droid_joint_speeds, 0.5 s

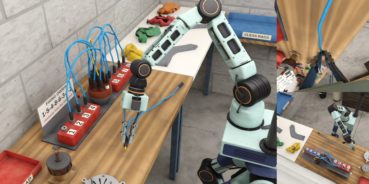R joints -148 -41 -112 114 -24 35 102, 449 277 87, 4 46 -89, -85 -45 -27, 13. Torso joints 312. Base. Camera 52 1094 924, 32 -76 -56, -93 -38 -2

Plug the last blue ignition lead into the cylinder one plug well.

[-0.38, -0.01, -0.14, -0.38, -0.50, 0.34, -0.07, 1.00, -0.001, 0.000, 0.000, 0.000]
